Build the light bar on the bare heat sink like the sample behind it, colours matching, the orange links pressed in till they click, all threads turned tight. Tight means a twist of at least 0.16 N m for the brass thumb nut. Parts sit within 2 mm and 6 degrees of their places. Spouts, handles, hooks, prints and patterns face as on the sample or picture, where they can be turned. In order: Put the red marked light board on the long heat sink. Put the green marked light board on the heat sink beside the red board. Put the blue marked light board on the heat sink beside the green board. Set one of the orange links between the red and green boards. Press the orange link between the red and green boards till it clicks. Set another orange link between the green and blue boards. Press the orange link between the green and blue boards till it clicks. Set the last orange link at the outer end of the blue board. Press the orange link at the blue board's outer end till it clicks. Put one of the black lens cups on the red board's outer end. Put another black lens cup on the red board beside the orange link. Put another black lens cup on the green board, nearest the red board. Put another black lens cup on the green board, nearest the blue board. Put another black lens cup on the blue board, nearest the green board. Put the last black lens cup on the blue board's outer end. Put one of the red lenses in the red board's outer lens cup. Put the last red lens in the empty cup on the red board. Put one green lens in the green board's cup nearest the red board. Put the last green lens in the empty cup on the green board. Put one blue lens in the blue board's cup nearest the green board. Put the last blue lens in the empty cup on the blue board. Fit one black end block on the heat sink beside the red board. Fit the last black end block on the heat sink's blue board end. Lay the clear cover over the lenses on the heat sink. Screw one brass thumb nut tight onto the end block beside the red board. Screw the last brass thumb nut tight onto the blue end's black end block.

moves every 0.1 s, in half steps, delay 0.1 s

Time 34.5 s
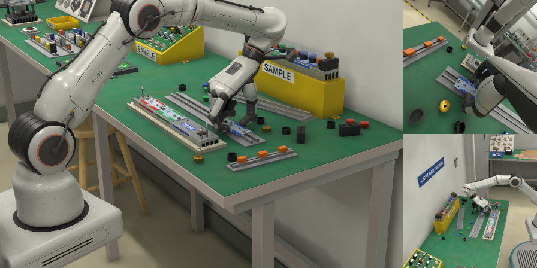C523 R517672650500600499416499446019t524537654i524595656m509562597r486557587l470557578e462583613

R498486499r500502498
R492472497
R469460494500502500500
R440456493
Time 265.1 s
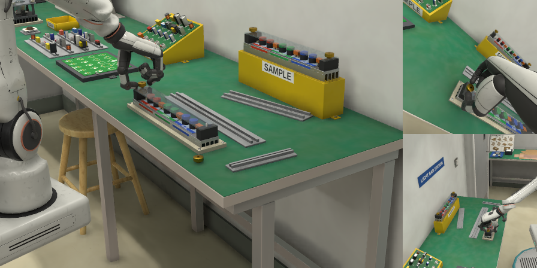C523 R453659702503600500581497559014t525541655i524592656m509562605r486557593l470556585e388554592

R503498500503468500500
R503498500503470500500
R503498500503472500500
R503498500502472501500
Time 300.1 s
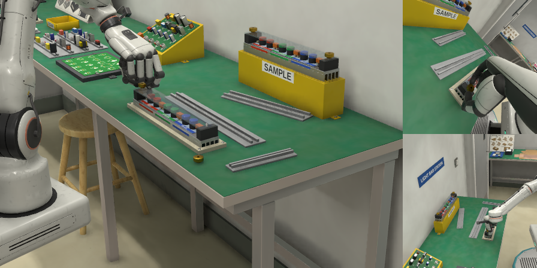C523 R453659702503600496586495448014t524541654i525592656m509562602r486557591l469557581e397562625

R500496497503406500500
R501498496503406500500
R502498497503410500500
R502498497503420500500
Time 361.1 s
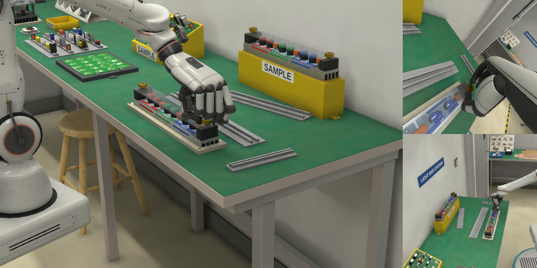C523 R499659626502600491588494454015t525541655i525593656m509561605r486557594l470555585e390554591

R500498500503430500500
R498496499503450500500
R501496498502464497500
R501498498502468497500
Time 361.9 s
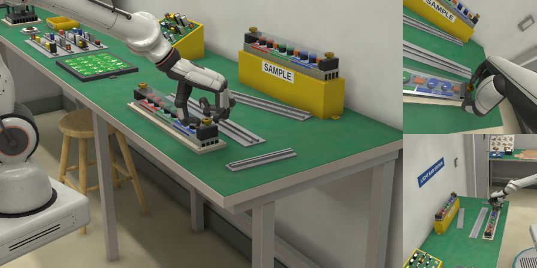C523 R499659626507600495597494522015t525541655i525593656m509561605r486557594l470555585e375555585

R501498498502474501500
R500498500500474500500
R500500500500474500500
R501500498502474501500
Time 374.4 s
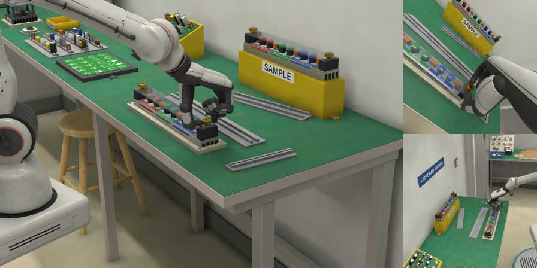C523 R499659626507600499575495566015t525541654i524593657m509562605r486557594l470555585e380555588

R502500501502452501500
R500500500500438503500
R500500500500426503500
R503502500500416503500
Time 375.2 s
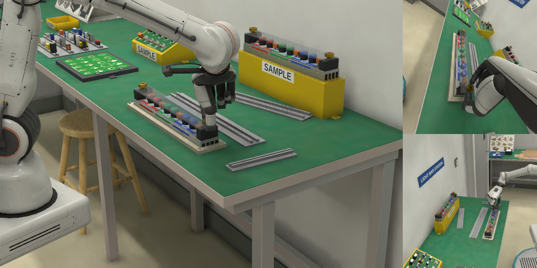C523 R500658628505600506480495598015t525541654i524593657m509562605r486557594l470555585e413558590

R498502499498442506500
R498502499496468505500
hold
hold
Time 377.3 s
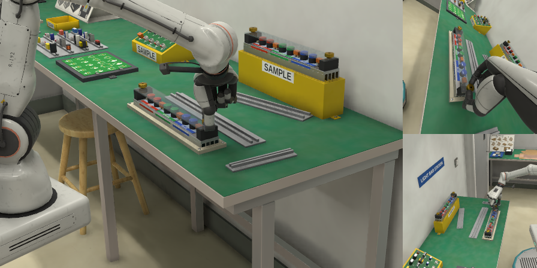C523 R500659627503600504506496600007t524546654i526586656m509562593r486558583l470558575e409557590

R497498498501582496500
R497498498501572496500m500502498r500502498l500501498
R497498498499556494500
R497498498498544496500
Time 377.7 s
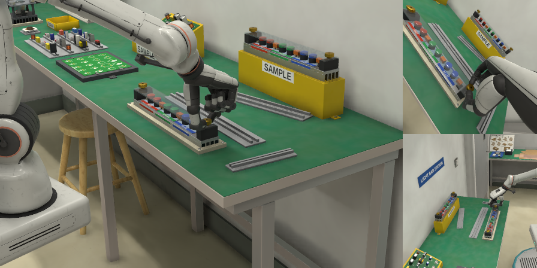C523 R500659627505600502561495579008t524546654i526586656m509564589r486560580l469559572e388554590

R497498498500542497500
R497498498500540497500
R498498499500536497500
R498498499498532499500
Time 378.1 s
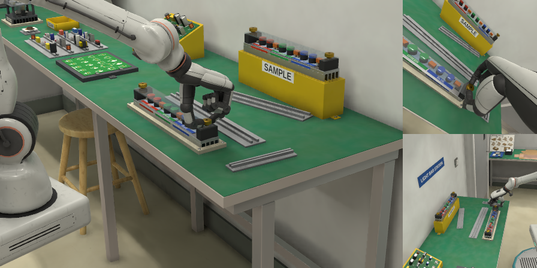C523 R500659626506600500582495557008t524546654i526586656m509564589r486560579l469559572e379555588

R498498499498528499500
R498498499500526497500
R497498500500526497500
R497498500498526499500t502505499r499501500
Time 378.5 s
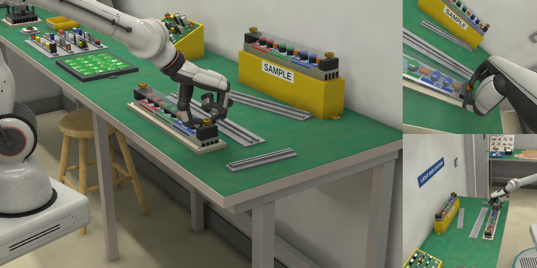C523 R500659626507600498592494538008t524546654i525586656m509564589r486560579l469559572e375555586

R498498499498528499500
R498498499500530500500
R499498502500530500500
R499498502498532499500
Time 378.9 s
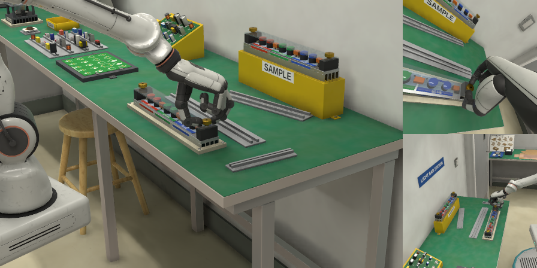C523 R499659626506600496598494517008t525546654i525586656m509564589r485561580l469559572e374555585

R497498500498534499500
R498498499500534500500
R500498500500538500500
R499498502497556500500t502506498i501493498
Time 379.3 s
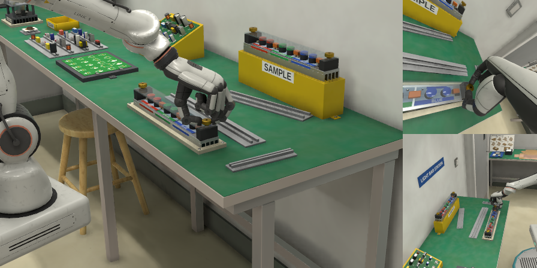C523 R499659626506600495599494492008t525546654i525586656m509564589r485561580l469559572e377555584

R499500502497576500500
R499500502498590499500
R499500502500594500500
R499500502499594502500
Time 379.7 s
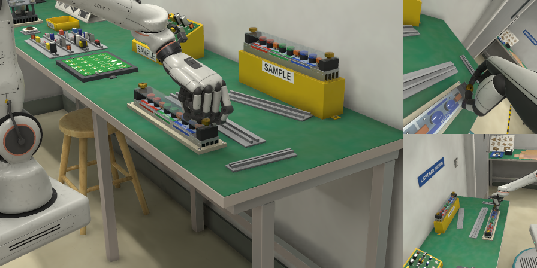C523 R499658626504600492578492438008t525546655i525586657m509564589r485561580l469559572e389554590

R498500503499594502500
R498502503500594503500
R499502502500594503500
R499502502499596504500
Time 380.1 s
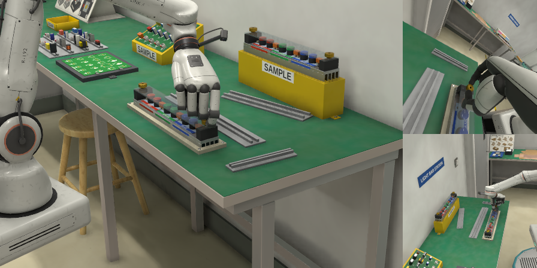C523 R498658626499600492519492402008t525545655i525586657m509564589r485561580l469559572e408558604

R500502503500596503500
R502502501502596504500
R500502500503596502500
R500502500503596502500
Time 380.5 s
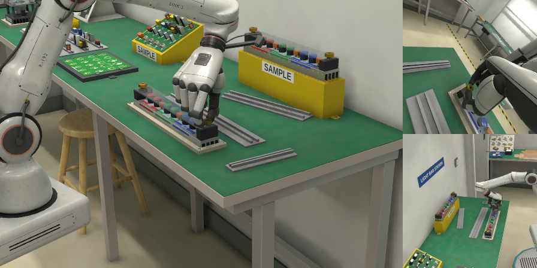C523 R498658627494600495449492414008t525546655i525586657m509564589r485561580l469559572e426566613

R500502500503594502500
R500502500504594501500
R501502498504594501500
R501500498504594501500
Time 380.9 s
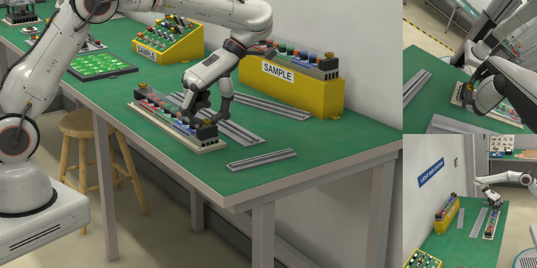C523 R498659628493600499406493468008t525546654i525585657m509564589r485561580l469559572e438573610

R501500498504592501500
R501500498506576499500
R501500498504560498500
R501500498504536498500t501502499i500497499
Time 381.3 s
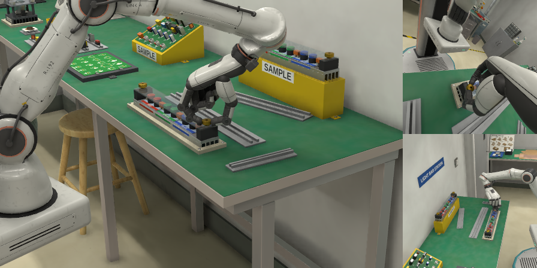C523 R499659628494600503404493529008t525546654i525586657m509564589r485561580l469559572e439572601

Rt500499500i500499500
Ri500501500
Rt500498500i500501500
R500500500t500498500i500502500
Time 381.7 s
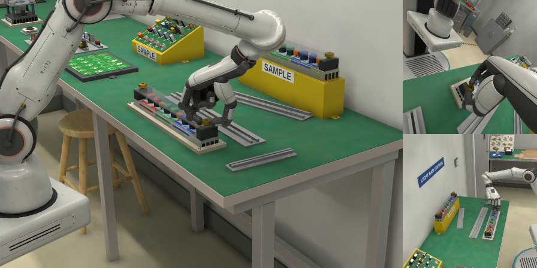C523 R499659628495600504408494539010t524544654i525587657m509564589r485561580l469559572e437570599

Rt500496500i500503500
Rt500498500i500504500
hold
Rr501500500l499500500
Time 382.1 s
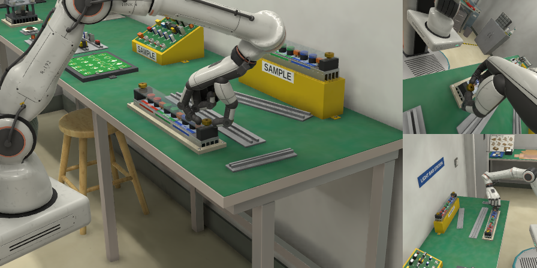C523 R499659628495600505408493538015t524541654i525591657m509564589r485561580l469559572e437570599

hold
R497498500501484498500
R497498500500462500500
R497498500500440500500i500499500
R496500499499420502500i499500499m500498507r499498505l502498505
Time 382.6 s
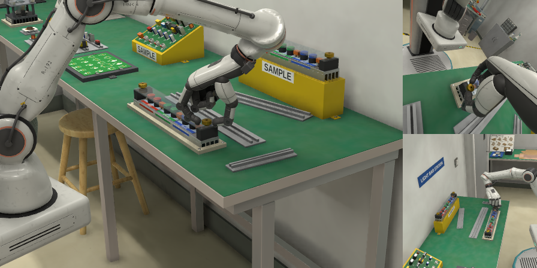C523 R499659628495600505404494526015t524542654i525592657m509564589r486561580l467559572e438571600

R494500501499410502500i499500500m500497510l502497507
R496500502497406500500m500498511r500496506l501498505
R496500499496406502500m500500508r500498507l502497504
R496498499496406502500m500501505r500499507l502498504
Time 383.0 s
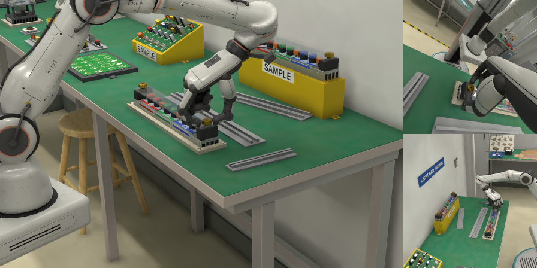C523 R499659628493600502407494463013t524542654i524592657m509561599r486558585l469557578e438572608

R496498499497406500500
R496498499497404500500t500499501l500500502
R497498498497406500500l500501501
R497498498497404500500l500501501
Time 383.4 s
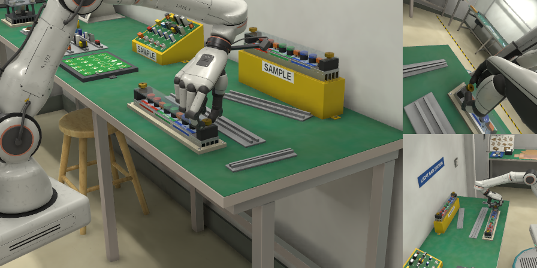C523 R498659627493600496454493411014t524542654i524592657m509562603r486557592l470555582e427567612

R497498498498404499500
R497498498498406499500
R497498498500404500500
R498498499500406500500
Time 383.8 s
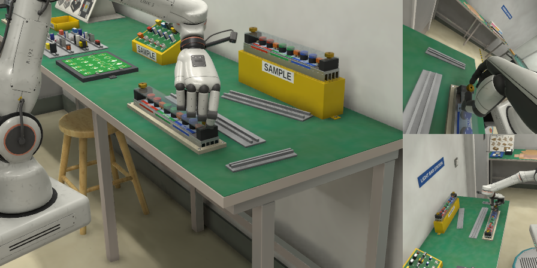C523 R499659626497600491525492403014t525541654i524592657m509562603r486557592l470555583e410559606

R500498497501406498500
R498498496501408498500
R498498496501412498500
R498498499502418497500t499500501
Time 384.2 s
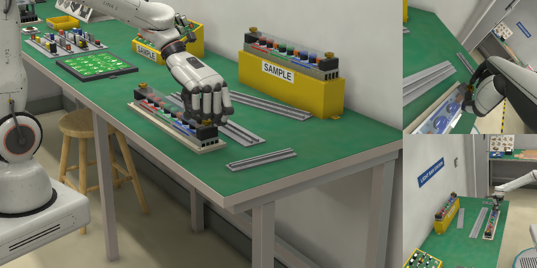C523 R499659626501600491582494443014t525541655i524592657m509562603r486557592l470555583e391554592

R498498499504426498500
R498498499501442498500
R500498497501460498500
R498500499503470500500
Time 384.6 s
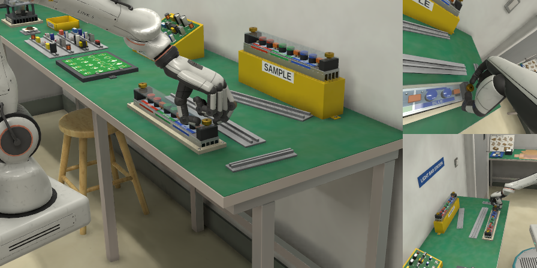C523 R499659626505600493600494493014t524541655i524592657m509562603r486557592l470555583e378555585

R501500498503470500500t500499500
R501500498501470498500t500499499
R500500497501470498500
R500500497503470500500
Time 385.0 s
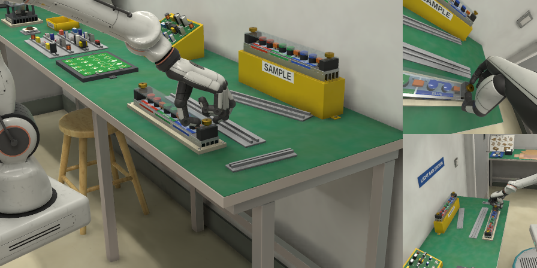C523 R499659626506600494598495517015t524541655i524592657m509562603r486557592l470556583e375555585

R501498498503472500500
R501498498502474501500t500501500m500500501r500500501l500500501
R501500498502474501500
R501500498502472501500m500500502l501500501
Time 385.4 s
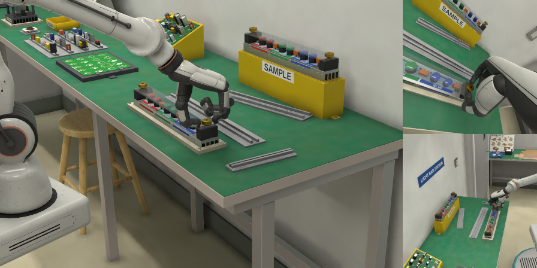C523 R499659626507600497592495538015t524541654i524592657m509562603r486557592l469556583e375555586

R500500500500472500500r500500501l501500501
R500498500500472500500
R500500500502466501500
R500500500502460501500
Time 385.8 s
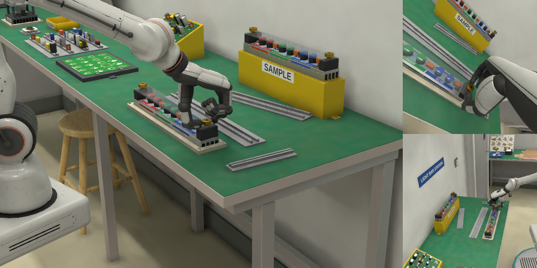C523 R499659626507600498582495556014t524541654i524592657m509562605r486557594l470555584e377555588

R503500500502456501500
R503500500502456501500
R500500500502448501500
R499500502499434502500
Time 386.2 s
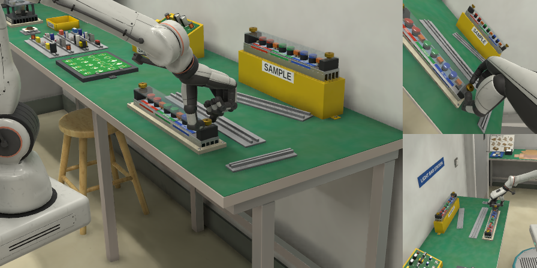C523 R500659627507600501560495579014t524541654i524592657m509562605r486558594l470555584e385554589

R502502501499422502500
R502502501500414503500
R500502500499408504500
R500502500499406504500
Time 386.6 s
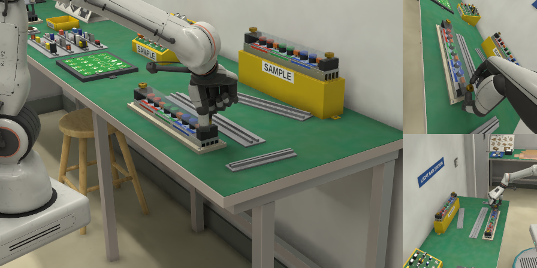C523 R500659628506600505508494600014t524541654i524592657m509562605r486557594l470555584e403556590

R500502500498410506500
R500502500498430506500
R497502500496452505500
R496502499498476503500
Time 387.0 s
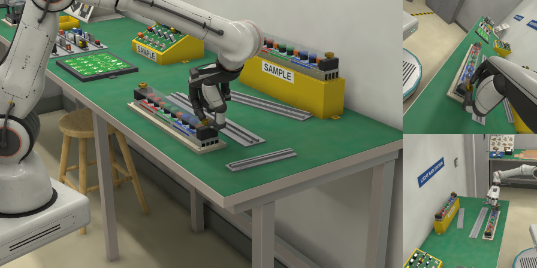C523 R500658628501600508448494585014t524541654i524592657m509562605r486557594l470555584e423562592

hold
hold
Ri500498499
Rt501504500i501494500
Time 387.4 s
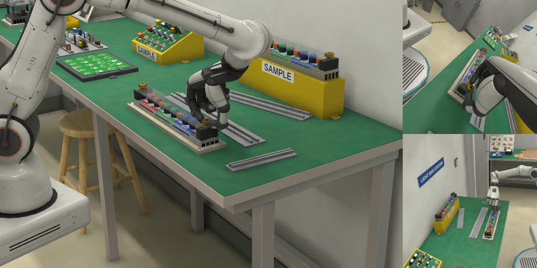C523 R500659628499600507439494579014t524541654i524592657m509562605r486557594l470555584e427564593

hold
Rt500504500i500495500
Rt500499500i500499499
Rt500502499i500496498m500500498r500500498l500500499
Rt501506497i501493496m500499495r500500496l501500496
Rt501508497i502491496r500500496
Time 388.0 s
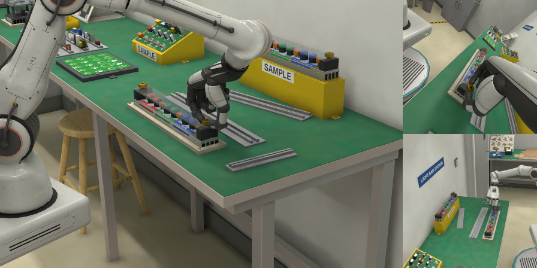C523 R500659628499600507439494579009t524544654i525587657m509562604r486558593l470555584e427564593

Rm500500495r500500496l501501496
R500496497500516500500t501508497i502491497m500500495r500500496l501501496
R500496497500536500500r500500496
R500496497498554499500m500500496r500501496l501501497
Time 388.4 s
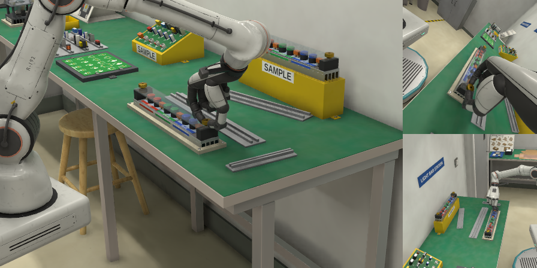C523 R500659628499600506446494584007t525545654i526586656m509561597r486557587l470556578e426563592

R500498497500566497500i501491496m500500496r500501496l500501497
R498498496501572498500
R498496496502574497500m500501496r500501496l500501497
R498498496501574496500
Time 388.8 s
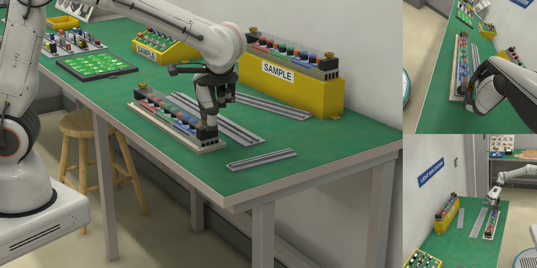C523 R500659628501600505492495600007t525545654i525586656m509561593r486558583l470557575e413558590

R498498496501572496500
R498498496500572497500m500502498r499502498l500501499
R497498498498570496500
R497498498499566494500
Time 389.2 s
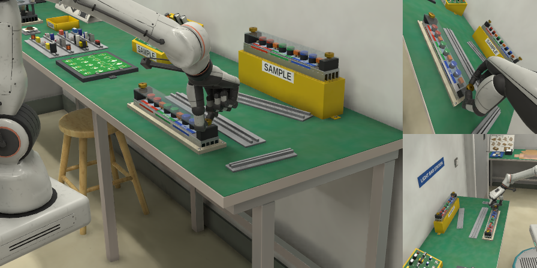C523 R500659627504600503545496589008t525546654i525586656m509563590r486560580l469559573e395555590

R495498496499556494500
R497498498500550497500
R498498499500542497500
R498498499500536497500
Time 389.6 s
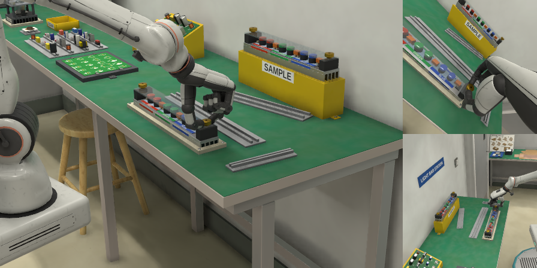C523 R500659626506600500577496564008t525545654i525586656m509564589r486560580l469559572e381555589

R498498499498530496500
R498498499498528499500
R500496500498528499500
R500496500498528499500
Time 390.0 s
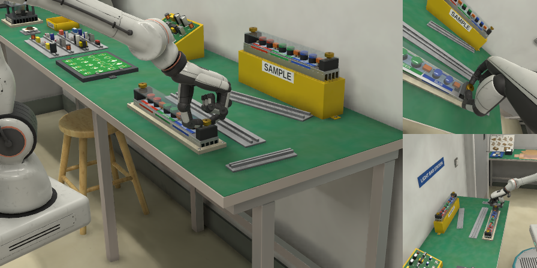C523 R500659626506600498590496544008t525546654i525586656m509564589r486560580l469559572e376555587

R497498500500528497500
R497498500501528498500
R499496502500528500500
R500498500500528500500
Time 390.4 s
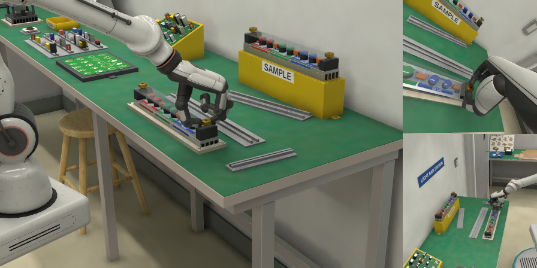C523 R499659626507600496597495525008t525545654i525586657m509564589r486560580l469559572e374555585

R498498499498534499500
R497498500498540499500
R499498502500544500500
R499498502500552500500
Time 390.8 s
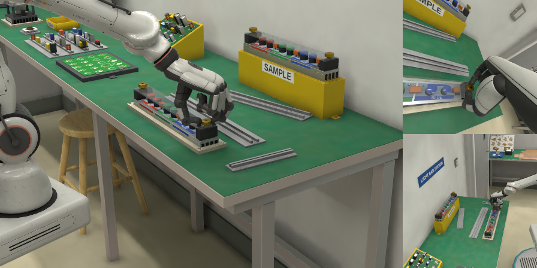C523 R499659626506600494600494498008t525545654i525586657m509564589r486560580l469559572e376555584

R500498500497562500500
R499496502497568500500
R499498502498572499500
R499498502497574500500
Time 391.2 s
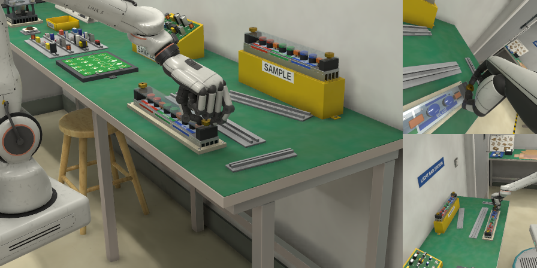C523 R499659626504600492588493453008t525545654i525585657m509564589r486560580l469559572e385554588

R499498502499572502500
R499500502499572502500
R497498500499572502500
R496500502500574503500
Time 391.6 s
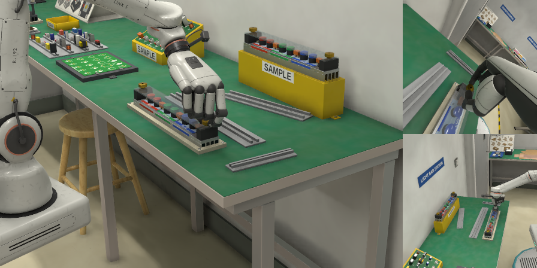C523 R499659626501600491552492415008t525545654i525585657m509564589r486560580l469559572e399556599

R499500502500574503500
R499500502500572503500
R499500502500572503500
R499500502500572503500
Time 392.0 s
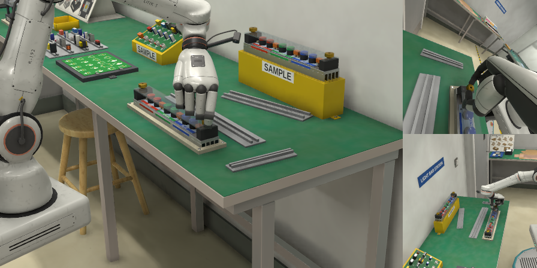C523 R498659626497600492501492400008t524545654i525585657m509564589r486560580l469559572e414560608

R499500502500574503500
R497500500502572501500
R500500500502572501500
R500500500503572502500
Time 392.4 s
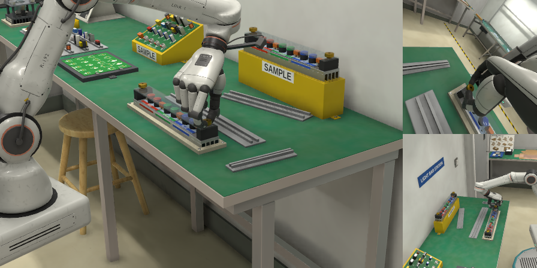C523 R498659627494600494449492415008t524545654i525585657m509564589r486560580l469559572e427567613

R500500500503572502500
R500500500502572501500
R500500500503572500500
R500500500504572501500
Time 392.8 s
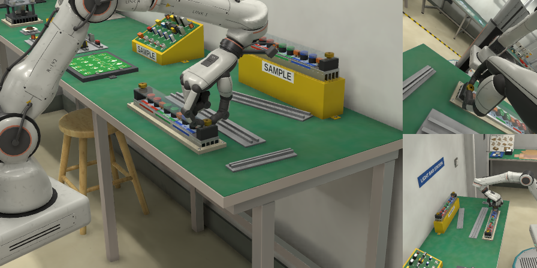C523 R499659627493600497412492453008t524545654i525585657m509564589r486560580l469559572e437572611

R500500500504572501500
R501500498504574501500
R501498498506574499500
R501498498504566498500
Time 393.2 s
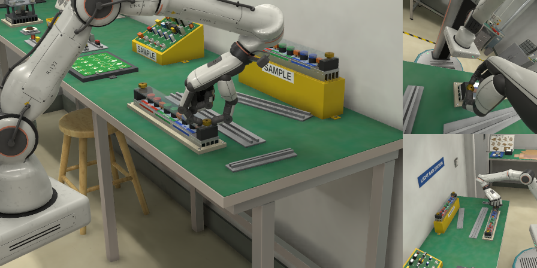C523 R499659628493600501400493505008t524546654i525585656m509564589r486560580l469559572e440573605

R500498500504556498500
R500498500506538499500
R500498500506518499500
hold
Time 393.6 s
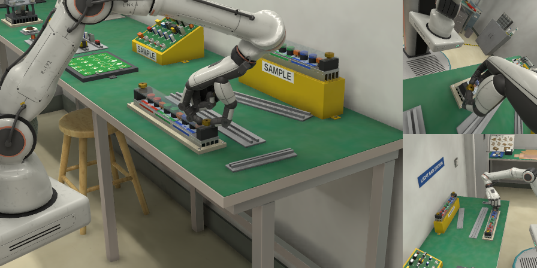C523 R499659628494600503408494539008t524545654i525585656m509564589r486560580l469559572e437570599

hold
Rt501506498i501494497r500501499
Rt500502499i500498499
Rt500499500i500501500r500499500
Rt500498500i500501500r500499500
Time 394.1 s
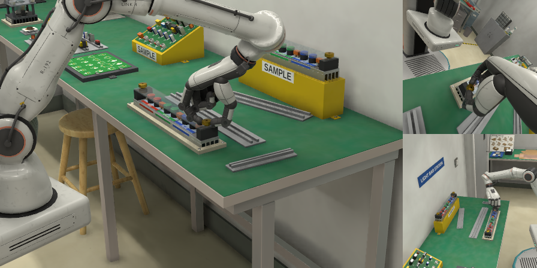C523 R499659628495600504408494539008t524545654i525586656m509564589r486561580l469559572e437570599

Rt500498500i500501500
Rt500497500i500502500
Rt500497500i500503500
R498498499t500498500i500503500
hold
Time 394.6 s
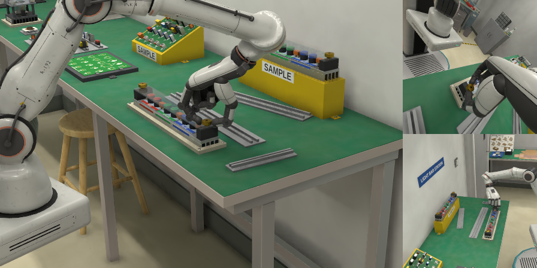C523 R499659628495600505408493539013t524542654i525589656m509564589r486560580l469559572e437570599

hold
R498498499500496500500i499501500m500498507r500499506l501498505
R497500500501478498500m500499508r500499505l500498504
R497500500501456498500t500500501m500499508r500498510l501497508
R497500500500432500500m500500508
